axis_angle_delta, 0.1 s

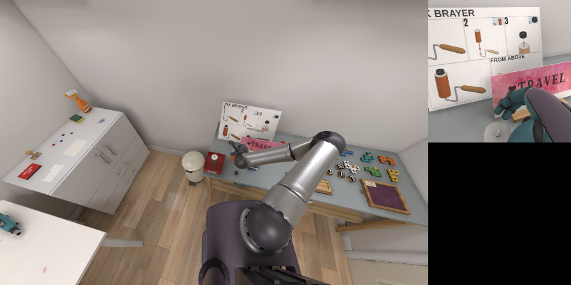R 529 -1 148, 42 35 -84, 63 -78 -1, 55, tips 15 11 124, 24 81 125, 6 82 126, -10 41 61, -22 40 55. Camera 16 151 961, 58 -1 -81, -2 -100 0

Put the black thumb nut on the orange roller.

position: -1.3 -0.2 3.4; rotation: -0.26 0.30 0.92 5.5; gripper: 5.4; thumb: 0.0 0.1 0.0; index: 0.0 0.1 0.0; middle: 0.0 0.0 0.0; ring: 0.0 0.0 0.2; little: 0.0 0.0 0.2
